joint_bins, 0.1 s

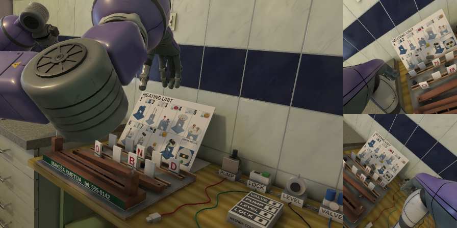R joints 32 90 35 109 90 -92 19, 412 -421 381, 0 0 -100, 100 0 0, 96, tips 15 -12 123, 21 106 124, 4 106 125, -13 107 122. L joints 109 14 -52 102 47 -115 62, 531 5 325, 1 -1 -100, -100 0 -1, 96, tips 15 12 123, 21 -106 124, 4 -106 125, -13 -107 122. Torso joints 416. Base. Camera -141 -729 446, 89 41 -21, 44 -89 11

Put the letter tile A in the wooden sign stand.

129 128 129 129 128 127 129 255 128 128 128 128 128 128 128 128 128 128 128 128 128 129 129 130 128 127 128 255 128 128 128 128 128 128 128 128 128 128 128 128 128 144 118 119
